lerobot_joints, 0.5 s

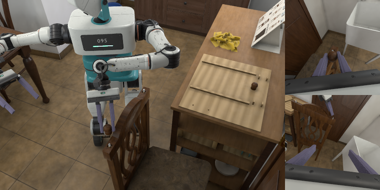R joints -39 75 56 112 -57 65 -64, 436 -347 1035, 52 67 -53, 85 -45 27, 128. L joints 100 17 -89 98 57 -90 -94, 588 37 1019, 68 7 -73, 9 -100 0, 36. Torso joints 314. Base. Camera 1215 184 1880, -69 0 -73, 3 100 -3
{"right_j1.pos": -39.1, "right_j2.pos": 74.6, "right_j3.pos": 55.7, "right_j4.pos": 111.7, "right_j5.pos": -56.6, "right_j6.pos": 65.3, "right_j7.pos": -63.9, "right_grip.pos": 100, "left_j1.pos": 99.9, "left_j2.pos": 17.0, "left_j3.pos": -88.9, "left_j4.pos": 98.1, "left_j5.pos": 56.6, "left_j6.pos": -89.7, "left_j7.pos": -94.3, "left_grip.pos": 28, "t1.pos": 313.7, "forward.pos": 0.0, "left.pos": 0.0, "turn_left.pos": 0.0}

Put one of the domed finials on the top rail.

{"right_j1.pos": -39.1, "right_j2.pos": 74.6, "right_j3.pos": 55.7, "right_j4.pos": 111.7, "right_j5.pos": -56.6, "right_j6.pos": 65.3, "right_j7.pos": -63.9, "right_grip.pos": 100, "left_j1.pos": 97.9, "left_j2.pos": 15.4, "left_j3.pos": -89.8, "left_j4.pos": 88.2, "left_j5.pos": 54.9, "left_j6.pos": -83.8, "left_j7.pos": -100.3, "left_grip.pos": 0, "t1.pos": 313.7, "forward.pos": -0.2, "left.pos": 0.0, "turn_left.pos": 0.0}
